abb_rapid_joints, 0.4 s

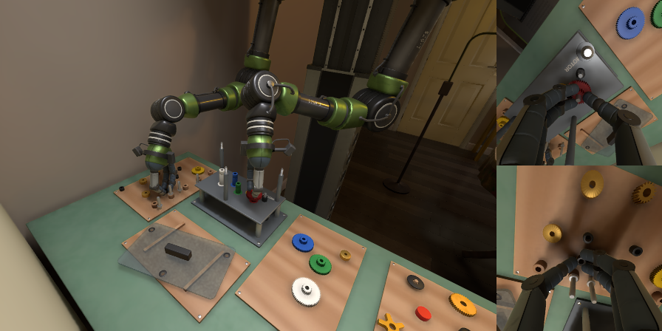R joints 7 5 86 23 -57 143, 554 -246 17, 0 0 -100, -92 -39 0, 3, tips 0 -11 145, 12 10 146, -12 10 147. L joints -36 5 101 -38 -94 -110, 465 23 103, -1 -2 -100, 76 65 -2, 5, tips 0 14 144, 12 -9 145, -12 -9 145. Torso joints 728. Base. Camera 853 271 459, -69 -49 -53, -61 79 6
T_ROB_R: MoveAbsJ [7.3,4.6,86.3,22.9,-57.0,142.9], vmax, fine, tool0;
T_ROB_R: g_MoveTo 3.5;
T_ROB_R: Set_thumb [0.0,-10.8,145.0];
T_ROB_R: Set_index [11.5,9.8,146.1];
T_ROB_R: Set_middle [-11.5,9.8,146.5];
T_ROB_L: MoveAbsJ [-35.9,4.8,100.7,-37.6,-93.5,-109.6], vmax, fine, tool0;
T_ROB_L: g_MoveTo 5.4;
T_ROB_L: Set_thumb [0.0,13.6,144.3];
T_ROB_L: Set_index [11.5,-8.8,145.1];
T_ROB_L: Set_middle [-11.5,-9.1,145.1];
Set_torso [728.2];
Set_base [0.0,0.0,0.0];

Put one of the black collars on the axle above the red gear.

T_ROB_R: g_MoveTo 0.0;
T_ROB_R: Set_thumb [0.0,-4.0,142.1];
T_ROB_R: Set_index [11.5,4.8,144.2];
T_ROB_R: Set_middle [-11.5,3.9,144.5];
T_ROB_L: g_MoveTo 10.4;
T_ROB_L: Set_thumb [0.0,16.3,144.7];
T_ROB_L: Set_index [11.5,-10.9,145.2];
T_ROB_L: Set_middle [-11.5,-12.7,145.3];
